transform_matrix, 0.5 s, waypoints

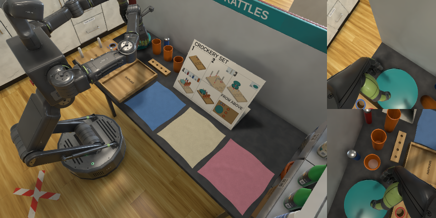R 621 27 914, 28 58 -76, -9 -78 -62, 67, tips 18 4 125, 21 87 125, 4 84 125, -12 82 122, -28 87 109. L 661 197 918, -5 -66 -75, -31 -71 64, 66, tips 13 -4 124, 21 -87 125, 4 -84 125, -12 -82 122, -25 -77 109. Base. Camera -18 -945 1753, 37 44 -82, 77 -64 0
right matrix: 0.956 -0.086 0.282 0.621 -0.241 -0.777 0.581 0.027 0.169 -0.623 -0.763 0.914; gripper: 0.067; thumb: 0.018 0.004 0.125; index: 0.021 0.087 0.125; middle: 0.004 0.084 0.125; ring: -0.012 0.082 0.122; little: -0.028 0.087 0.109
left matrix: 0.951 -0.306 -0.049 0.661 -0.262 -0.707 -0.657 0.197 0.166 0.638 -0.752 0.918; gripper: 0.066; thumb: 0.013 -0.004 0.124; index: 0.021 -0.087 0.125; middle: 0.004 -0.084 0.125; ring: -0.012 -0.082 0.122; little: -0.025 -0.077 0.109
base: 0.000 0.000 0.000

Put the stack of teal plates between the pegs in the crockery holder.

right matrix: 0.954 -0.088 0.286 0.624 -0.246 -0.776 0.581 0.029 0.171 -0.625 -0.762 0.910; thumb: 0.018 0.003 0.125; middle: 0.004 0.085 0.125; ring: -0.012 0.083 0.122
left matrix: 0.951 -0.306 -0.042 0.666 -0.257 -0.709 -0.657 0.195 0.171 0.636 -0.752 0.916; ring: -0.012 -0.082 0.121; little: -0.026 -0.081 0.109
base: 0.000 0.001 0.000
